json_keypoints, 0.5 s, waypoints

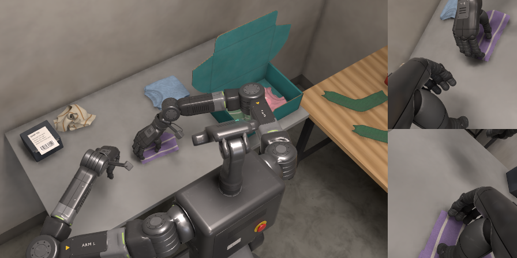R 463 9 32, 0 1 -100, 7 100 1, 47, tips 15 16 124, 21 78 125, 4 78 125, -13 79 122, -27 81 109. L 415 183 138, 0 0 -100, -75 66 0, 54, tips 15 -13 124, 21 -81 125, 4 -81 125, -13 -81 121, -28 -84 109. Base. Camera -447 487 1560, 48 -36 -80, -57 -82 3
{"right": {"points": [462.8, 7.7, 152.1, 460.2, -24.6, 31.7, 465.2, 42.4, 32.4], "thumb": [15.2, 15.6, 124.0], "index": [21.0, 77.8, 125.3], "middle": [3.7, 77.8, 125.0], "ring": [-12.5, 79.2, 121.7], "little": [-27.4, 80.8, 109.0]}, "left": {"points": [415.2, 183.6, 258.2, 387.7, 207.5, 138.1, 442.9, 158.8, 138.3], "thumb": [15.0, -12.6, 124.2], "index": [20.7, -81.1, 125.3], "middle": [4.1, -81.4, 125.2], "ring": [-12.7, -81.3, 121.3], "little": [-27.7, -83.9, 109.2]}, "base": [0.0, 0.0, 0.000]}

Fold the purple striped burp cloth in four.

{"right": {"points": [463.8, 6.8, 134.2, 461.4, -25.6, 13.9, 465.7, 41.2, 14.5], "thumb": [15.4, 15.4, 124.0], "index": [21.7, 78.3, 125.2], "middle": [3.7, 77.5, 124.9], "ring": [-12.6, 78.7, 121.7], "little": [-27.4, 80.6, 109.0]}, "left": {"points": [415.8, 183.0, 257.6, 388.0, 206.9, 137.5, 443.5, 158.0, 137.8], "thumb": [15.1, -12.4, 124.2], "index": [20.6, -81.3, 125.3], "middle": [4.1, -81.5, 125.2], "ring": [-12.6, -81.5, 121.3], "little": [-27.6, -84.3, 109.2]}, "base": [0.0, 0.1, 0.000]}
